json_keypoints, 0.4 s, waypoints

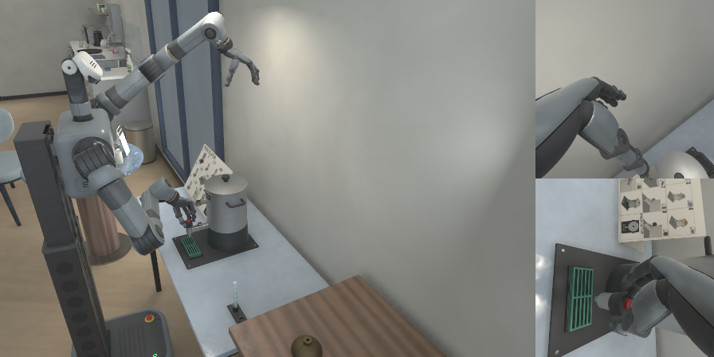R 380 17 162, 23 -40 -89, 61 77 -19, 45, tips 17 16 124, 26 77 125, 6 78 125, -13 40 67. L 632 -23 779, 0 0 -100, -100 0 0, 96, tips 17 13 122, 29 -106 123, 6 -107 125, -18 -107 121. Base. Camera 174 -1391 1115, 34 82 -46, 93 -38 2
{"right": {"points": [352.7, 64.1, 268.7, 359.9, -8.4, 168.0, 399.7, 41.6, 155.8], "thumb": [16.8, 15.9, 123.7], "index": [26.3, 77.3, 124.5], "middle": [5.6, 77.6, 124.7], "ring": [-13.1, 40.4, 66.7]}, "left": {"points": [631.6, -23.1, 899.3, 573.6, -23.3, 779.3, 689.6, -23.3, 779.3], "thumb": [16.8, 12.7, 121.9], "index": [29.1, -106.0, 123.5], "middle": [5.6, -106.9, 124.6], "ring": [-18.0, -107.0, 121.0]}, "base": [0.0, 0.0, 0.000]}

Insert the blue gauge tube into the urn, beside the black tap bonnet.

{"right": {"points": [336.9, 59.1, 312.4, 350.8, -7.7, 210.1, 381.7, 35.3, 200.3], "thumb": [16.8, 20.9, 123.6], "index": [26.2, 71.2, 124.5], "middle": [5.6, 70.9, 124.7], "ring": [-13.2, 40.5, 66.5]}, "left": {"points": [631.8, -23.6, 899.6, 573.8, -23.7, 779.6, 689.8, -23.8, 779.6]}}
